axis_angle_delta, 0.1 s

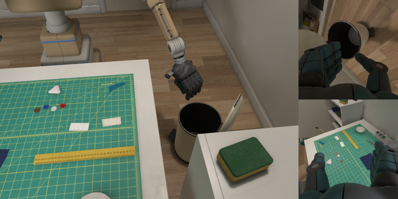R 604 -73 1033, 42 71 -57, 86 -52 -1, 156, tips 0 -96 181, 43 93 184, 14 93 184, -14 93 184, -43 93 184. L 300 673 479, 38 27 -88, -73 -51 -47, 45, tips 0 37 180, 43 -34 184, 14 -34 184, -14 -34 184, -43 -34 184. Camera 1143 380 1423, -65 6 -76, 10 100 -1

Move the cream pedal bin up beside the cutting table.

right position: 0.0 0.0 0.0; rotation: 0.15 -0.73 0.66 0.1; thumb: 0.0 0.0 0.0; index: 0.0 0.0 0.0; middle: 0.0 0.0 0.0; ring: 0.0 0.0 0.0; little: 0.0 0.0 0.0
left position: 0.0 0.0 -1.9; rotation: 0.55 -0.83 -0.05 0.1; gripper: 4.6; thumb: 0.0 0.1 0.0; index: 0.0 -0.1 0.0; middle: 0.0 -0.1 0.0; ring: 0.0 -0.1 0.0; little: 0.0 -0.1 0.0
